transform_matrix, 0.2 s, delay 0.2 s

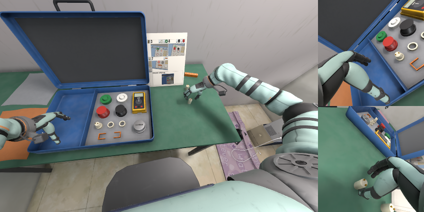R 471 -290 831, 0 0 -100, 21 98 0, 40, tips 13 13 105, 18 65 105, 3 65 105. L 360 308 919, -10 0 -99, -99 1 10, 81, tips 13 10 103, 18 -89 104, 3 -89 105. Base. Head -12 49. Camera 149 -16 1324, 52 -13 -85, -20 -98 3
right matrix: -0.978 0.209 -0.002 0.471 0.209 0.978 0.001 -0.290 0.002 0.000 -1.000 0.831; gripper: 0.040; thumb: 0.013 0.013 0.105; index: 0.018 0.065 0.105; middle: 0.003 0.065 0.105
left matrix: -0.014 -0.995 -0.100 0.360 -1.000 0.014 -0.001 0.308 0.003 0.100 -0.995 0.919; gripper: 0.081; thumb: 0.013 0.010 0.103; index: 0.018 -0.089 0.104; middle: 0.003 -0.089 0.105
base: 0.000 0.000 0.000
head: -0.202 0.851

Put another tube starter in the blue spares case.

right matrix: -0.976 0.218 -0.003 0.471 0.218 0.976 0.000 -0.290 0.003 0.000 -1.000 0.822; index: 0.018 0.066 0.105
left matrix: -0.014 -0.995 -0.101 0.360 -1.000 0.014 -0.001 0.307 0.003 0.101 -0.995 0.919
